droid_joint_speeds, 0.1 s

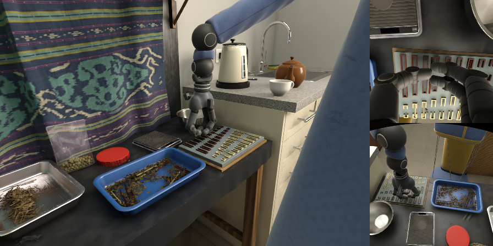R joints 113 28 -124 113 -60 6 -114, 713 -115 53, 6 2 -100, 26 -96 0, 0, tips 0 -11 159, 15 8 160, -15 8 160. Torso joints 566. Base. Camera 49 311 385, 83 -45 -34, -49 -87 -4

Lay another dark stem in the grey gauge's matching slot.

[0.00, 0.00, 0.00, 0.00, 0.00, 0.00, 0.00, 1.00, 0.000, 0.000, 0.000, 0.000, 0.000, 0.000, 0.000, 0.000, 0.000, 0.000, 0.000, 0.000, 0.00]
